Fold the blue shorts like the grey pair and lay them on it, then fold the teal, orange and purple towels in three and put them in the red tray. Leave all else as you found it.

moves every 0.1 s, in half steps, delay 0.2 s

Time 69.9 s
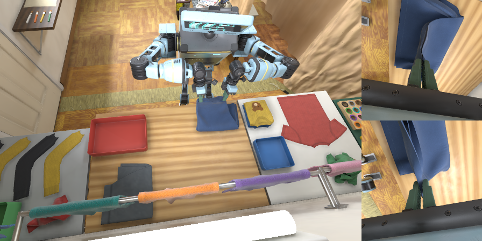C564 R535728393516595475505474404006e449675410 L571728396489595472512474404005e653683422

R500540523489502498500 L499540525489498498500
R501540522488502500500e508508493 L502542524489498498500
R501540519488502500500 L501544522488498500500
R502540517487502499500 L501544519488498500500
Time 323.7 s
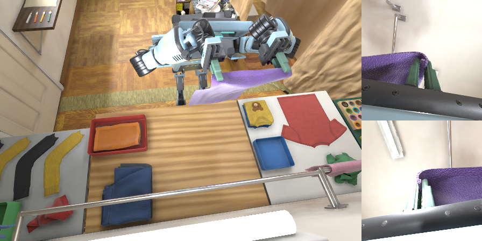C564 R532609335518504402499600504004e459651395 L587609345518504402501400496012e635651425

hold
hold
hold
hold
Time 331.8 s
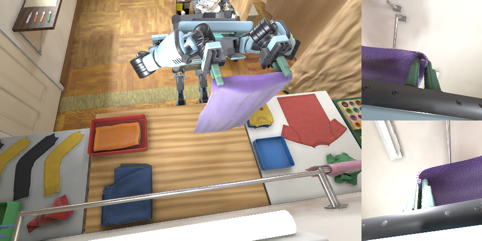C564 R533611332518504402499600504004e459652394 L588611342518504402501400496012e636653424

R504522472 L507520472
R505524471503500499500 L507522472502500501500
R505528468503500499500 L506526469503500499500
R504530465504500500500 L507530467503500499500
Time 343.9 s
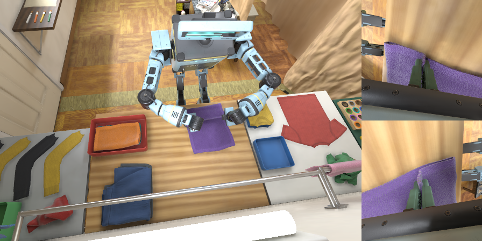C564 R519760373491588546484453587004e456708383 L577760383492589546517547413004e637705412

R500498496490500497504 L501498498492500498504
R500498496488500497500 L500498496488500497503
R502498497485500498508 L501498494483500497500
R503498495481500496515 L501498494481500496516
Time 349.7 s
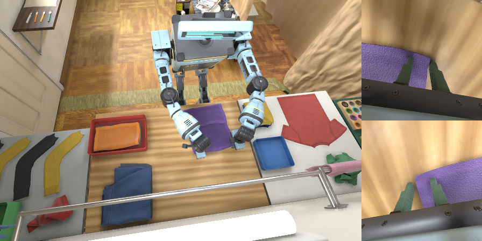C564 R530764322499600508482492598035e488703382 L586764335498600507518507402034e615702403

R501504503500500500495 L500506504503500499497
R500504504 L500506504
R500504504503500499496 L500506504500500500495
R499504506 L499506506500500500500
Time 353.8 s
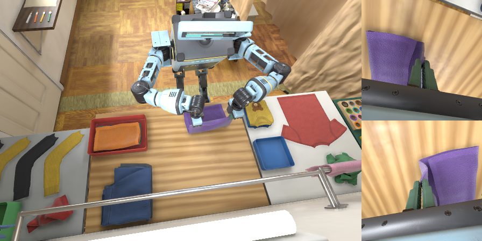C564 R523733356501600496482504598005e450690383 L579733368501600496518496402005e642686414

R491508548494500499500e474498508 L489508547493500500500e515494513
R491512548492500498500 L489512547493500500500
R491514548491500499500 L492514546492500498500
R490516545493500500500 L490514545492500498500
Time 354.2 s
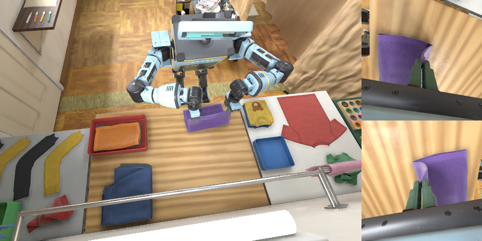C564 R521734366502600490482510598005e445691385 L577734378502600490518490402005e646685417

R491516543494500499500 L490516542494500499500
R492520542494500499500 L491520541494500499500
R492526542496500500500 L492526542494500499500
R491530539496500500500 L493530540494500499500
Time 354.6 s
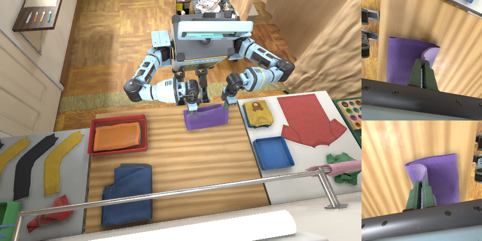C564 R519737376503599484482516597005e440692387 L575737388503599484518484403005e648686419

R492534537494500499500 L492534537494500499500
R493536533 L493536533494500499500
R493536528497500498500 L494536527
R496534523496500500500e496512502 L495534520497500498500e493512492
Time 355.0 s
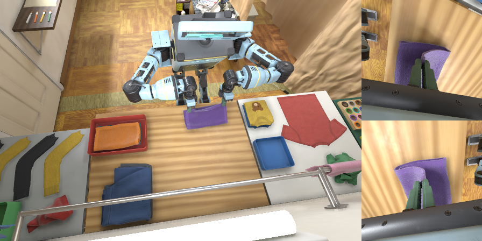C564 R517743384504598479482521596005e438695387 L573743397504598480518479404005e648689419

R496534519496500500500 L496534519496500500500e493512496
R499532513 L498532515496500500500
R497530512498500499500 L497530512
R497526510 L498524508498500499500
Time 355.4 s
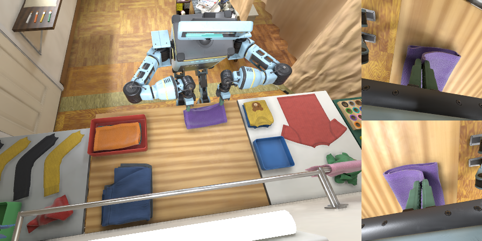C564 R516750390504597476482524595005e438699388 L572750402504597477518476405005e647692418

R499522506498500499500 L499522506498500499500
R500518504 L500518504
R500512504 L498514503
R499506502 L499508502498500499500
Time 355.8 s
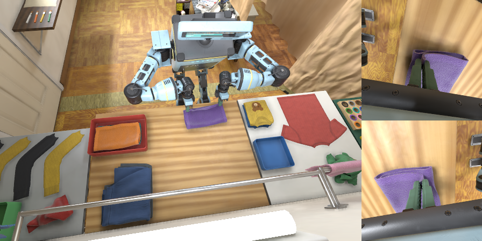C564 R516756392505597475483525595005e437703388 L572756404505597475518475405005e646696417

hold
hold
hold
L500498500500500500508
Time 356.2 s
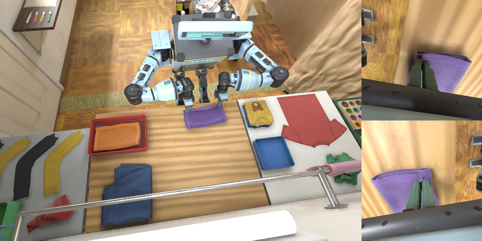C564 R515758392505597475483525595005e437704388 L571758404505597475518474405005e646697417

R500500500502500501506 L499498502502500501510
R501498503503500502500 L499498502503500502507
R501498503504500500510 L499498502506500501506
R500498504506500501500 L500498504506500501500
R499498506508500502510 L497498505508500502514
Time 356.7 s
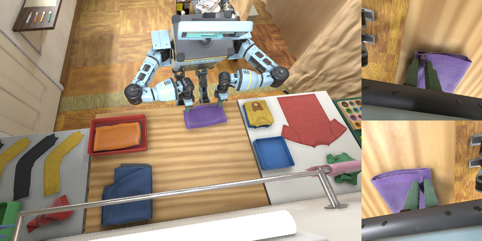C564 R516758392504597476482524595011e438704388 L571758404504597476518475405012e646697417

R500498507511500502500 L497498505511500502500
R502500508511500502509 L497498505511500502509
R500500507511500502500 L496500507511500502500
R500500507508500502510 L496502507508500502510
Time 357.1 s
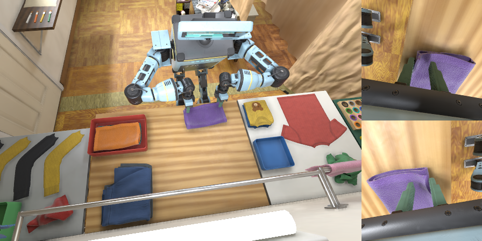C564 R516757394503598482482518597031e438703388 L571757405503598482518482403031e646697417

R501502505506500501500 L497502505506500501500
R503504506504500500506 L497504505504500500506
R503510506 L498508503
R501516505 L496514502
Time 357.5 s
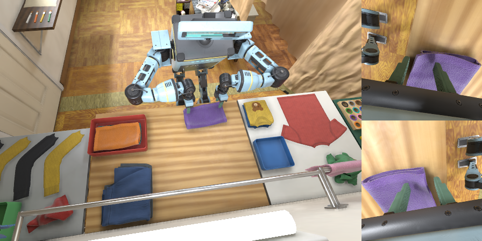C564 R516757395502599488482512598050e438704388 L570757407502599488518488402050e646698417

R502522501496500500500 L497520501496500500500
R501524498491500499496 L499522497491500499496
R502520497491500499500 L501518498491500499500
R501512498494500499500 L501512498494500499500
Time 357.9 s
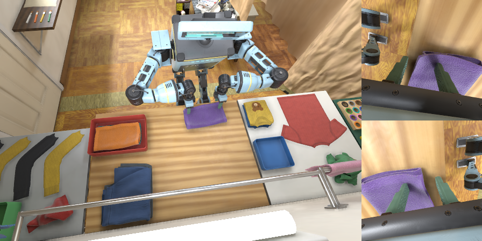C564 R516761396502599488482512598056e439706388 L569760407502599488518488402056e646699417

L501506498497500498500
hold
hold
hold
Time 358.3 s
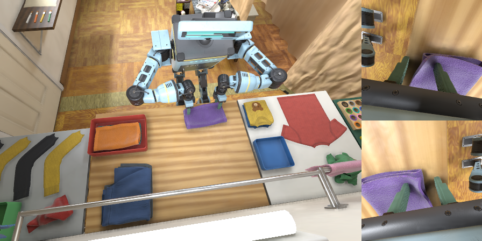C564 R516763396503599483482517597052e439707388 L569762407503598483518483403052e645701416

hold
R500506496498500499496 L502506497500500500495
R501506494498500499491 L501504494498500499490
R502506492496500500500 L502504492
R501504491496500500494 L502504492498500499495
R502504489 L503504490496500500500
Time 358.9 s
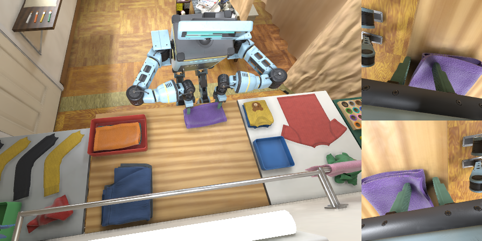C564 R516763395503598483482518597043e439707388 L570762407503598482518482403042e645701416

R501504491497500498495 L502504492496500500495
R501504491496500500500 L502504492496500500500
R501504494496500500490 L501502494497500498492
R501504491496500500490 L502502492497500498500
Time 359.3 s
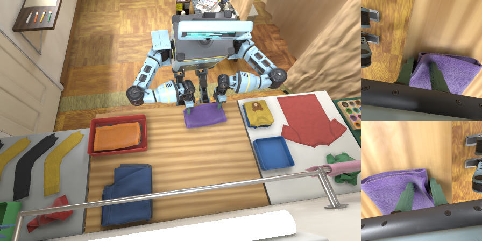C564 R517763394504598480482521596033e439707388 L570762405503598480518479404032e645701416

R499504495496500500500 L501504494496500500497
R500502493496500500500 L501502494496500500500e498492499
R501502494497500498490 L501502494497500498490
R502502489497500498490 L503502490497500498490
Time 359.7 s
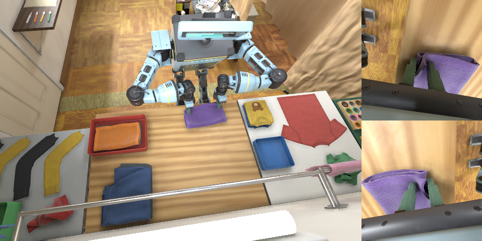C564 R517763393504597476483524595024e439707388 L570762404504597476518476405022e645701416

R502502489497500501491 L504502489498500499493
R501502491499500502492 L503502490500500500493
R500504496500500500494e498492499 L503504495500500500495
R499504497500500500495e498494499 L501504498500500500495
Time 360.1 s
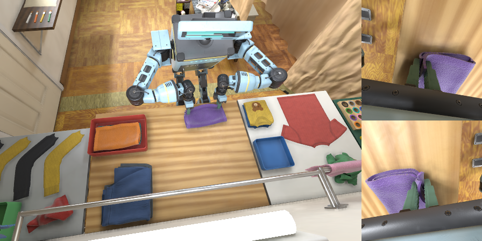C564 R517762391505596473483527595012e439707388 L570762403505596474517473405011e645699416

R498504499502500501500
hold
hold
hold
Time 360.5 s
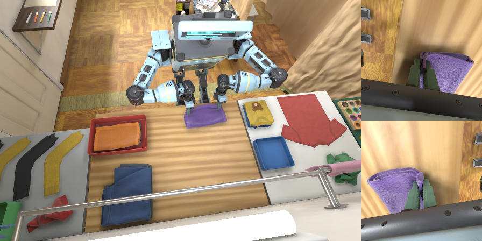C564 R517762391505596473482527595008e439706388 L570762402505596473517473405009e645699416

R499498497 L502498497
R499488495 L503490495
R501478491 L502480492
R502470489 L503470490
R503460486 L503460486502500501500
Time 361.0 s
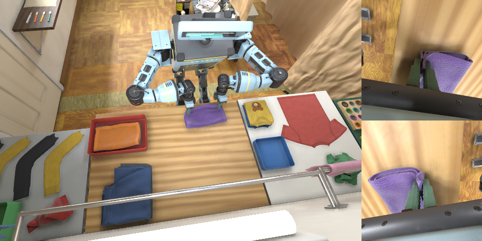C564 R517761390505596474482527595008e439705388 L571760402505596473517473405008e645698416

R503452483 L504454481
R503448479503500499500 L504448477502500501500
R504444472504500500500 L504444472504500500500
R506442466506500501500 L506442466506500501500
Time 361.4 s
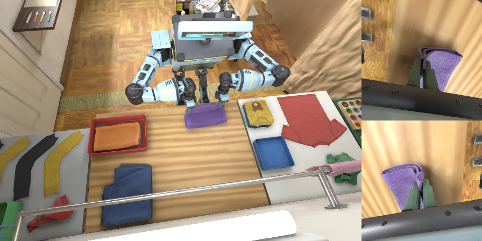C564 R518753387505596474482526595007e439701387 L571752399504597474518474405007e646694417

R507440465508500502500 L508444463508500502500
R508442463508500502500e511464497 L509444461508500502500e497468501
R509444461508500502500e509466496 L508446458507500500500e496466500
R508446458506500501500e514470496 L506448457506500501500
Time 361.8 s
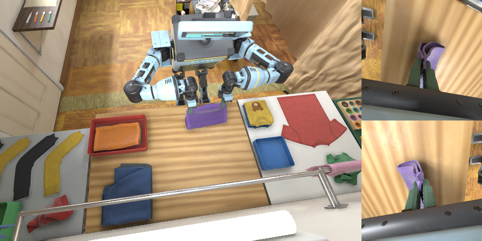C564 R519740381504598479482522596007e440694387 L572740392503598479518478404007e647688418

R506448457506500501500 L507448456506500501500
R508450454506500501500 L508448454504500500500
R508452454504500500500 L509452452504500500500
R508450454503500502500 L509452452504500500500
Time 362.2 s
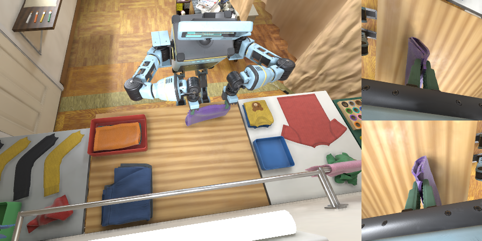C564 R521729372503599484482516597007e443687386 L574729383503599484518484403007e645681418

R507448456 L508448454504500500500
R505444459503500499500e523462500 L506444457
R501440462503500499500e515448506 L501440459502500501500
R492436461502500501500e511450509 L493438459502500501500
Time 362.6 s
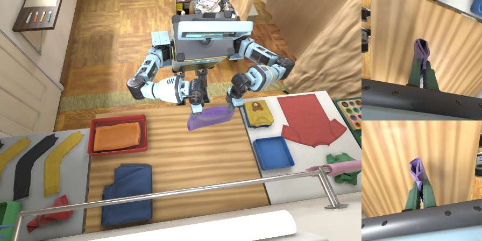C564 R523718362502599487482513598007e448683385 L576718372503599488518487402007e641677416

R485440462502500501500e511456509 L488440461
R479454467e500462512 L479452465
R475468472e494472510 L473468471
R465480473e483488509 L465482473500500500500
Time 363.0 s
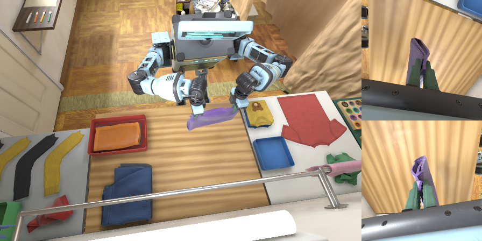C564 R521705353502599489482511598007e451672386 L575705363502599489518489402007e634671414

R455488474e477498508 L458488473
R445492475e466504511 L448492475
R438492476e466502511 L441492475
R439494479 L439494479
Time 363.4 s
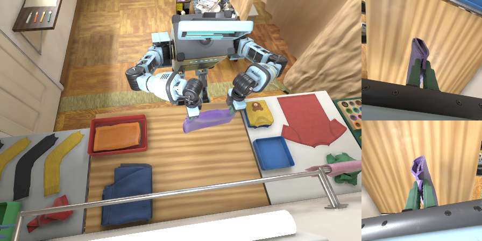C564 R514700348502599489482511598007e448669388 L568700357502599490518489402007e624668410

R441496482 L439496481
R446498485 L446498485
R451498488 L453498489
R463500492 L463498492
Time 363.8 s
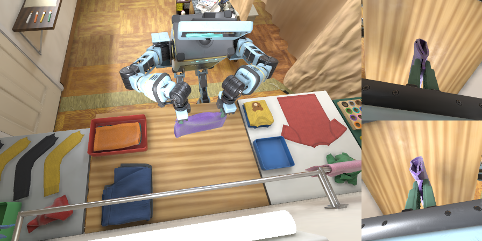C564 R501699343502599490482511598007e441670391 L555699353502599490518489402007e610667407

R472500496 L473500494
R485500498 L486500497
hold
hold
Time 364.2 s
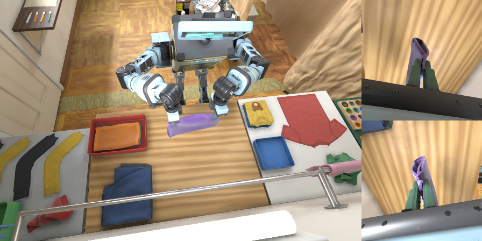C564 R493698341502599489482511598007e436671393 L546698351502599489518489402007e601666406

hold
hold
hold
hold
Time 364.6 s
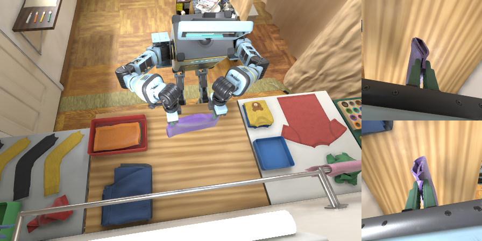C564 R492698341502599489482511598007e435671393 L546698351502599489518489402007e600666406

hold
hold
B500498500
B500495500
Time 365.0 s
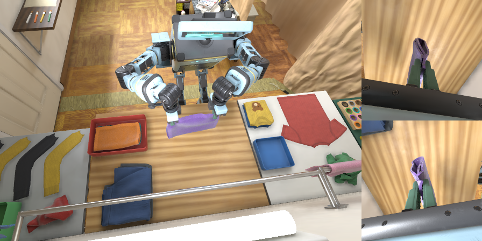C564 R492698341502599489482511598007e435671393 L546698351502599489518489402007e600666406

B500492500
B500489500
B500486500
B500484500
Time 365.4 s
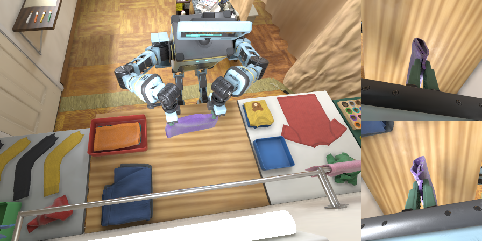C564 R491698341502599489482511598007e434671392 L544698350502599489518489402007e598666405

B500481500
B501478500
B501475500
B500472500
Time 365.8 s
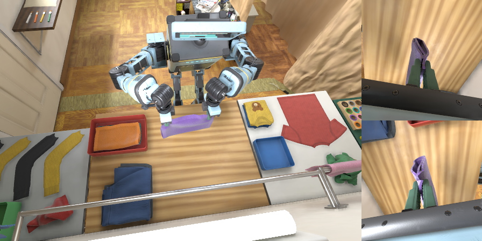C564 R484698339502599489482511598007e427671391 L537698349502599489518489402007e592666404

B500470500
B500469499
B500467499
B500465500
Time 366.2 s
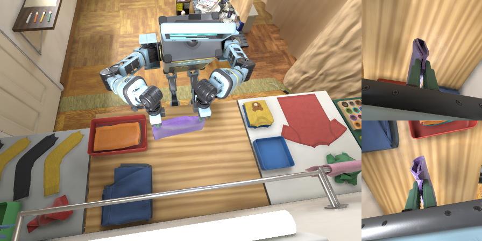C564 R472698337502599489482511598007e415671389 L526698347502599489518489402007e580666402

B500464500
B500463500
B500462500
B501461500
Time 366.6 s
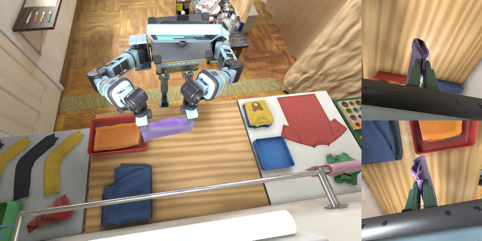C564 R457698335502599489482511598007e401671387 L511698345502599489518489402007e565666400

B501460500
B500460500
B500460500
B500460499
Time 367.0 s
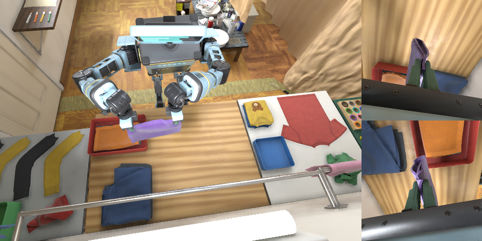C564 R441698332502599489482511598007e384671384 L494698342502599489518489402007e549666397

B500461499
B500461500
B501462500
B501464500
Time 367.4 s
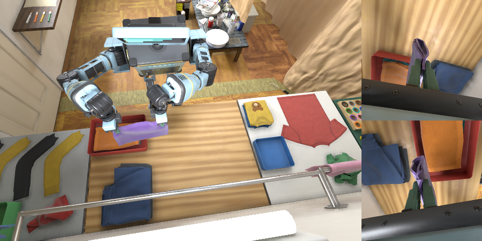C564 R423698329502599489482511598007e367671382 L477698339502599489518489402007e532666394

B500466500
B500467500
B500468500
B500470500
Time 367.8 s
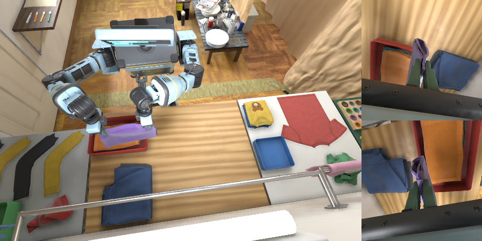C564 R408699327502599489482511598007e351671379 L461698336502599489518489402007e516666391

B500473500
B500476499
B500478499
B500480500
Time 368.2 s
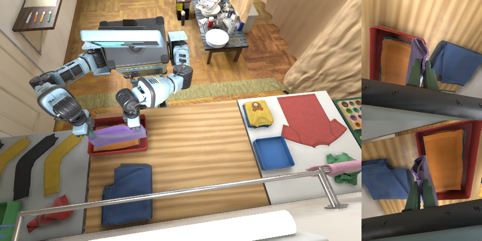C564 R395698325502599489482511598007e339671377 L448698334502599489518489402007e503666389

B500483500
B500486500
B500490500
B500493500
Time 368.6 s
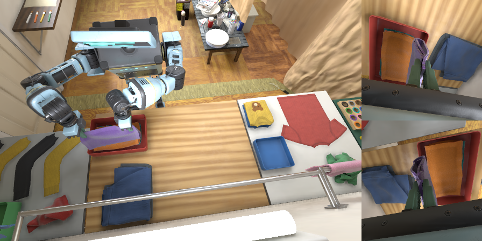C564 R386698323502599489482511598007e330671376 L440698333502599489518489402007e495666388

B500495500
hold
hold
hold
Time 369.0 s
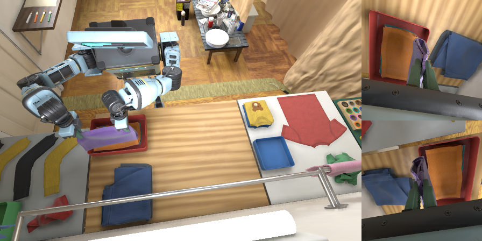C564 R383698323502599489482511598007e326671375 L436698332502599489518489402007e491666387

hold
hold
hold
hold
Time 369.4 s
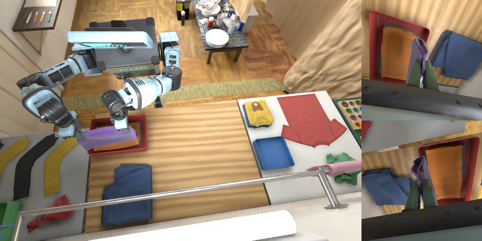C564 R383698323502599489482511598007e326671375 L436698332502599489518489402007e491666387

hold
hold
hold
R498504499 L499504497
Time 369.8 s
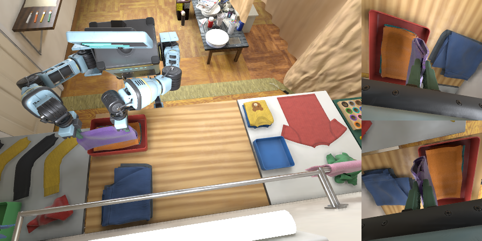C564 R383698323502599489482511598007e326671375 L436698332502599489518489402007e491666387

R498510499500502500500 L499510495500502500500
R498516496500504500500 L499516490500504500500
R496520495502504501500 L499520490500504500500
R495526497502504501500 L500526488503506499500
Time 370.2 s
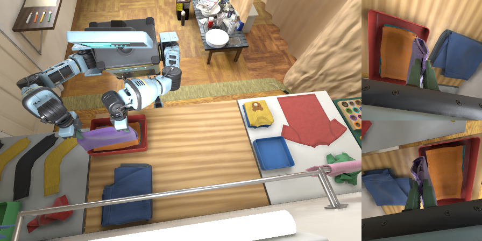C564 R383699323502599489483511598007e326672375 L436699332502599489517489402007e491667387

R495532497501504498500 L500532488
R497536498501504498500 L498536492500504500500
R498540499 L498540496
R499546502 L500546500
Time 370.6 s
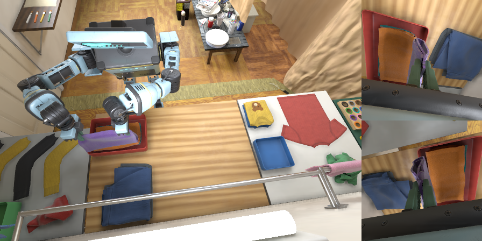C564 R382705322502599490486510598007e325675375 L436705329502599490514490401007e490670386

R498550503497500501500 L501550503498500499500
R499544506 L500546504
R499538509497502501500e483510509 L499538509498500499500e519514499
R499530518497502498500 L498530520496500500500e525508501
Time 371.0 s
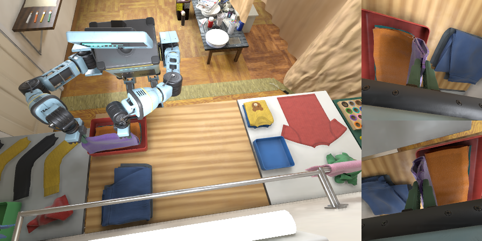C564 R381715322502599489487511599007e322680375 L436715329501599489513489401007e492676385

R496522530496500500500 L498522531496500500500e529502503
R495518541496500500500 L495518541496500500500e529504503
R494518547494500499500 L494518547494502499500
R493518544494500499500 L493516544
